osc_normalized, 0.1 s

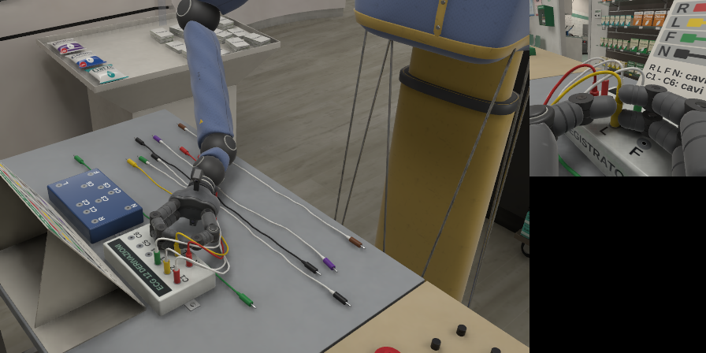R 781 -128 71, 84 54 -2, 54 -84 5, 1, tips 0 -13 160, 15 10 161, -15 11 161. Base. Camera 1382 606 836, -64 -55 -54, -67 75 3

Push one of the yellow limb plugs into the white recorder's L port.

[0.000, 0.000, 0.000, 0.000, 0.000, 0.000, 0.98, 0.000, -0.075, 0.025, 0.000, 0.069, 0.025, 0.000, 0.063, 0.019, 0.000, 0.000, 0.000]
